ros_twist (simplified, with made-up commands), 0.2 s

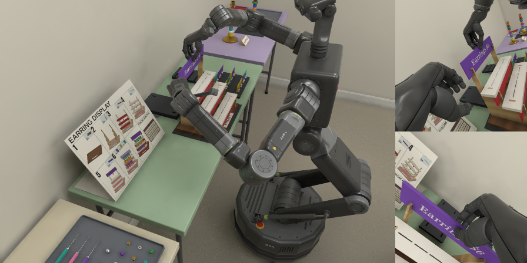R 533 68 313, 6 4 -100, 99 15 6, 2, tips 14 38 124, 21 56 125, 4 54 125, -13 52 122, -28 53 109. L 457 310 289, 17 -53 -83, -59 62 -52, 30, tips 15 -25 125, 21 -70 126, 4 -69 125, -13 -70 121, -28 -72 109. Base. Camera 33 1216 977, 29 -70 -66, -92 -38 0

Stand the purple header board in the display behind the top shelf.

right_twist: {linear: {x: 0.001, y: 0.000, z: -0.013}, angular: {x: 0.01, y: 0.03, z: 0.00}}
right_gripper: {position: 0.000}
right_thumb: {thumb_x: 0.003, thumb_y: 0.030, thumb_z: -0.012}
right_index: {index_x: -0.004, index_y: -0.014, index_z: -0.003}
right_middle: {middle_x: 0.004, middle_y: -0.006, middle_z: 0.001}
right_ring: {ring_x: 0.001, ring_y: -0.005, ring_z: -0.005}
right_little: {little_x: 0.000, little_y: 0.000, little_z: 0.000}
left_twist: {linear: {x: 0.000, y: 0.000, z: 0.000}, angular: {x: 0.00, y: 0.00, z: 0.00}}
left_gripper: {position: 0.031}
left_thumb: {thumb_x: 0.000, thumb_y: 0.000, thumb_z: 0.000}
left_index: {index_x: 0.000, index_y: 0.000, index_z: 0.000}
left_middle: {middle_x: 0.000, middle_y: 0.000, middle_z: 0.000}
left_ring: {ring_x: 0.000, ring_y: 0.000, ring_z: 0.000}
left_little: {little_x: 0.000, little_y: 0.000, little_z: 0.000}
cmd_vel: {linear: {x: 0.000, y: 0.000}, angular: {z: 0.00}}
